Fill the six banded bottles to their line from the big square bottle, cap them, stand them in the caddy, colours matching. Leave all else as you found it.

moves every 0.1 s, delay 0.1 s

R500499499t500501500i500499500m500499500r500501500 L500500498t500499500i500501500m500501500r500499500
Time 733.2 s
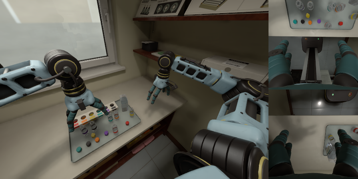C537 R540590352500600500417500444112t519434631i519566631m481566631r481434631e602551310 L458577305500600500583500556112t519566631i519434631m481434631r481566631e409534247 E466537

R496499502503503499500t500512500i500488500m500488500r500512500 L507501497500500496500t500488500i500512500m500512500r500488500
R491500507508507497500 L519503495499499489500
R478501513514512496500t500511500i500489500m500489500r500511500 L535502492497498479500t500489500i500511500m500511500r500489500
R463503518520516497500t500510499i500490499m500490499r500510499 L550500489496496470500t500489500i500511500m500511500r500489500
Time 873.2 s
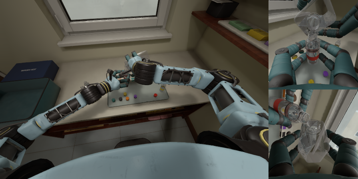C556 R502587350481551584460418541050t519467631i519533631m481533631r481467631e587575304 L492602340564524573575500434025t518520630i519478630m481478631r481520631e396594254 E492556

hold
hold
hold
hold
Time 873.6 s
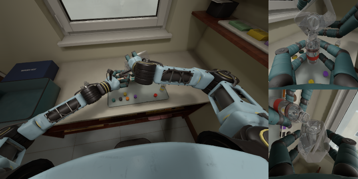C556 R502587350481551584460418541050t519467631i519533631m481533631r481467631e587575304 L492602340564524573575500434025t518520630i519478630m481478631r481520631e396594254 E492556

hold
hold
hold
hold
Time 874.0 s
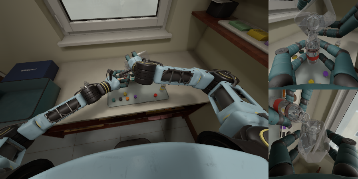C556 R502587350481551584460418541050t519467631i519533631m481533631r481467631e587575304 L492602340564524573575500434025t518520630i519478630m481478631r481520631e396594254 E492556

hold
hold
hold
hold
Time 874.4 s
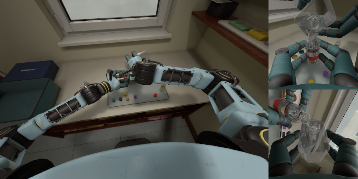C556 R502587350481551584460418541050t519467631i519533631m481533631r481467631e587575304 L492602340564524573575500434025t518520630i519478630m481478631r481520631e396594254 E492556

hold
hold
hold
hold
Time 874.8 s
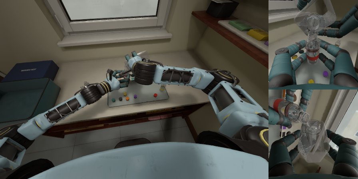C556 R502587350481551584460418541050t519467631i519533631m481533631r481467631e587575304 L492602340564524573575500434025t518520630i519478630m481478631r481520631e396594254 E492556

hold
hold
hold
hold
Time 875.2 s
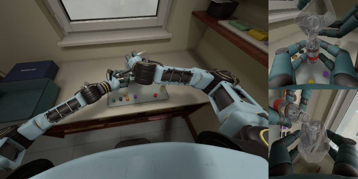C556 R502587350481551584460418541050t519467631i519533631m481533631r481467631e587575304 L492602340564524573575500434025t518520630i519478630m481478631r481520631e396594254 E492556

hold
hold
hold
hold
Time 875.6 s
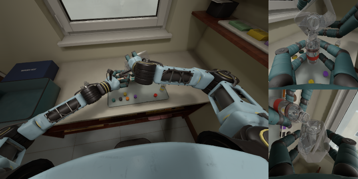C556 R502587350481551584460418541050t519467631i519533631m481533631r481467631e587575304 L492602340564524573575500434025t518520630i519478630m481478631r481520631e396594254 E492556

hold
hold
hold
hold
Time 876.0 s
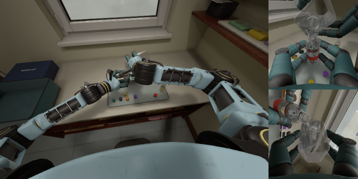C556 R502587350481551584460418541050t519467631i519533631m481533631r481467631e587575304 L492602340564524573575500434025t518520630i519478630m481478631r481520631e396594254 E492556

hold
hold
hold
hold
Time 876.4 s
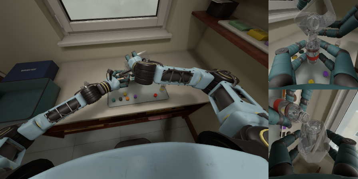C556 R502587350481551584460418541050t519467631i519533631m481533631r481467631e587575304 L492602340564524573575500434025t518520630i519478630m481478631r481520631e396594254 E492556

hold
hold
hold
hold
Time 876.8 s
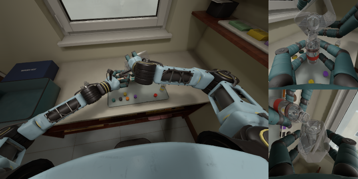C556 R502587350481551584460418541050t519467631i519533631m481533631r481467631e587575304 L492602340564524573575500434025t518520630i519478630m481478631r481520631e396594254 E492556

hold
hold
hold
hold
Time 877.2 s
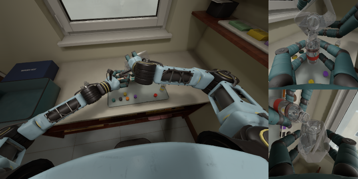C556 R502587350481551584460418541050t519467631i519533631m481533631r481467631e587575304 L492602340564524573575500434025t518520630i519478630m481478631r481520631e396594254 E492556

hold
hold
hold
R501494499 L492505492
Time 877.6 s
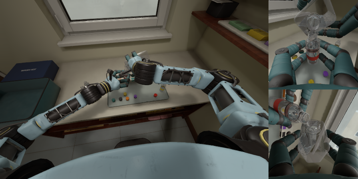C556 R502587350481551584460418541050t519467631i519533631m481533631r481467631e587575304 L492602340564524573575500434025t518520630i519478630m481478631r481520631e396594254 E492556

R501490498 L482511484500499500500
R500490498 L466520479500495500500
L454527477500491500500
L445532479500486501500
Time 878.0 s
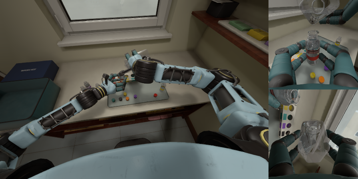C556 R498581349481551584460418541050t519467631i519533631m481533631r481467631e583570304 L480603335562524575577500436025t518520630i519478630m481478631r481520631e388590246 E492556

L441534481500482501500
L440535482500479501500e508511435
L438535482500478501500
L437536482501477501500
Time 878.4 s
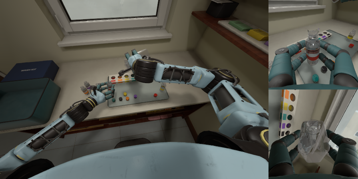C556 R502584350481551584460418541050t519467631i519533631m481533631r481467631e587574305 L464618330546525585588500453025t518520630i519478630m481478631r481520631e391596226 E492556

L437536482501478501500
L441536484501480501500
L447535486500484501500
R501499499 L460533492500488501500
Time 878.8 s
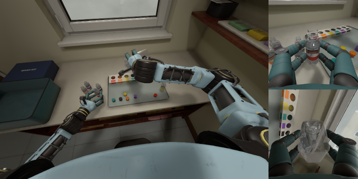C556 R502584350481551584460418541050t519467631i519533631m481533631r481467631e587574305 L443630325525524594597501474025t518520630i519478630m481478631r481520631e400601206 E492556

L472531498500492500500
L485527502
L494522504
L499513503
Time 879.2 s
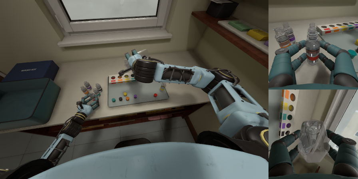C556 R502584350481551584460418541050t519467631i519533631m481533631r481467631e587574305 L433641325517524596598501482025t518520630i519478630m481478631r481520631e410605200 E492556

hold
hold
L501500499
hold
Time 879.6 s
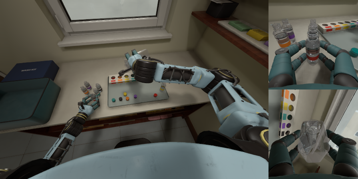C556 R502584350481551584460418541050t519467631i519533631m481533631r481467631e587574305 L433643325517524596598501483025t518519630i519478630m481478631r481520631e412607201 E492556

hold
hold
hold
hold
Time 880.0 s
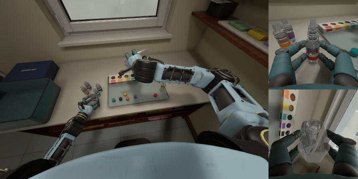C556 R502584350481551584460418541050t519467631i519533631m481533631r481467631e587574305 L433643325517524596598501483025t518519630i519478630m481478631r481520631e412607201 E492556

hold
hold
hold
hold
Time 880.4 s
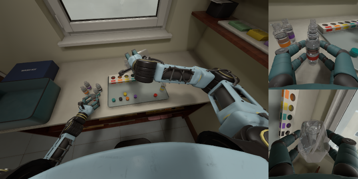C556 R502584350481551584460418541050t519467631i519533631m481533631r481467631e587574305 L433643325517524596599501483025t518519630i519478630m481478631r481520631e412607201 E492556

hold
hold
hold
hold
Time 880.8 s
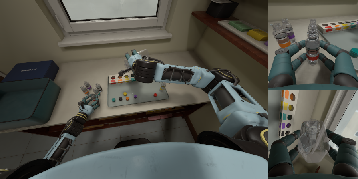C556 R502584350481551584460418541050t519467631i519533631m481533631r481467631e587574305 L433643325517524596599501483025t518519630i519478630m481478631r481520631e412607201 E492556

hold
hold
hold
hold
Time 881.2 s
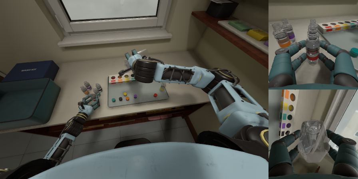C556 R502584350481551584460418541050t519467631i519533631m481533631r481467631e587574305 L433643325517524596599501483025t518519630i519478630m481478631r481520631e412607201 E492556

hold
hold
hold
hold
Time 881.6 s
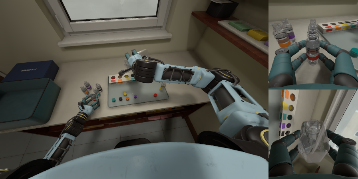C556 R502584350481551584460418541050t519467631i519533631m481533631r481467631e587574305 L433643325517524596599501483025t518519630i519478630m481478631r481520631e412607201 E492556

hold
hold
hold
hold
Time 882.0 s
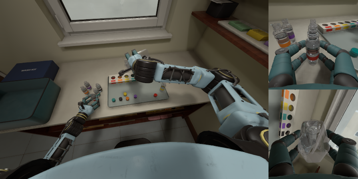C556 R502584350481551584460418541050t519467631i519533631m481533631r481467631e587574305 L433643325517524596599501483025t518519630i519478630m481478631r481520631e412607201 E492556

hold
hold
hold
hold
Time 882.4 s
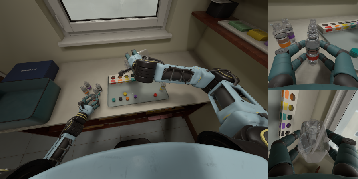C556 R502584350481551584460418541050t519467631i519533631m481533631r481467631e587574305 L433643325517524596599501483025t518519630i519478630m481478631r481520631e412607201 E492556

hold
hold
hold
hold
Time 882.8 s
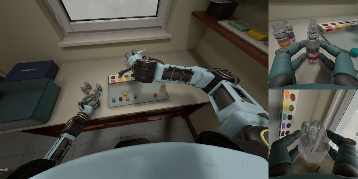C556 R502584350481551584460418541050t519467631i519533631m481533631r481467631e587574305 L433643325517524596599501483025t518519630i519478630m481478631r481520631e412607201 E492556

hold
hold
hold
hold
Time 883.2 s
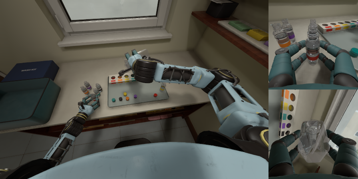C556 R502584350481551584460418541050t519467631i519533631m481533631r481467631e587574305 L433643325517524596599501483025t518519630i519478630m481478631r481520631e412607201 E492556

hold
hold
hold
hold
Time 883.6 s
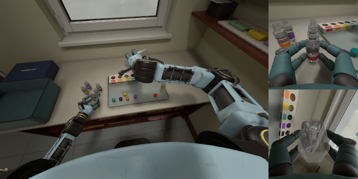C556 R502584350481551584460418541050t519467631i519533631m481533631r481467631e587574305 L433643325517524596599501483025t518519630i519478630m481478631r481520631e412607201 E492556

hold
hold
hold
hold
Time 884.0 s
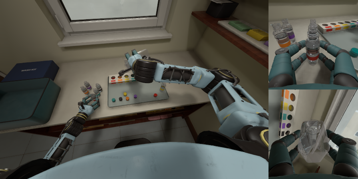C556 R502584350481551584460418541050t519467631i519533631m481533631r481467631e587574305 L433643325517524596599501483025t518519630i519478630m481478631r481520631e412607201 E492556

hold
hold
hold
hold
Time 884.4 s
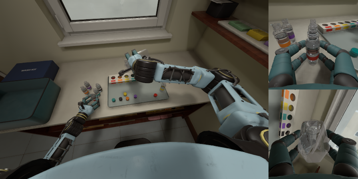C556 R502584350481551584460418541050t519467631i519533631m481533631r481467631e587574305 L433643325517524596599501483025t518519630i519478630m481478631r481520631e412607201 E492556

hold
hold
hold
hold
